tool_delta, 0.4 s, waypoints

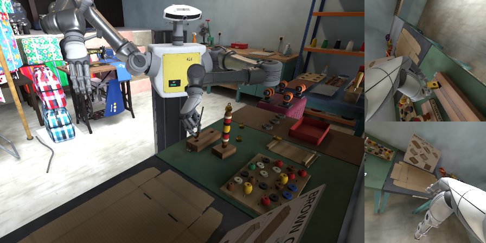R -339 227 741, 0 100 0, 34 0 -94, 104, tips 9 -10 133, 25 112 135, 7 113 135, -11 113 131. L 64 426 766, 43 89 -17, 69 -20 70, 4, tips 16 -36 134, 18 -63 135, 7 -48 68, -11 -46 60. Base. Camera 1305, 1 44 90, 100 -1 0

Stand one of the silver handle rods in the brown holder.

R500500500500500500500 L501500504501497497496t505469487i505530485m500500500r500501501 B500500500
